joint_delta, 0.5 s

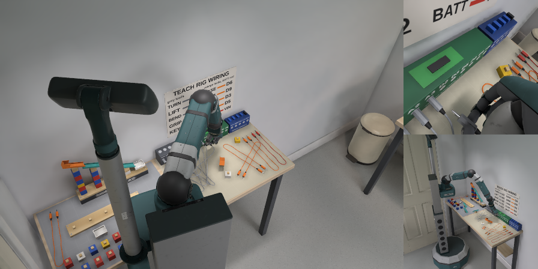R joints 36 67 83 13 35, 554 -319 77, 1 42 -91, 37 -84 -39, 0, tips 19 36 105, 19 55 107, 7 45 63. Torso joints 796. Base. Camera -613 160 1449, 66 -24 -71, -34 -94 1

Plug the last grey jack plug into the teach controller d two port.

R500633270681592500t502514493i503486491m500500501
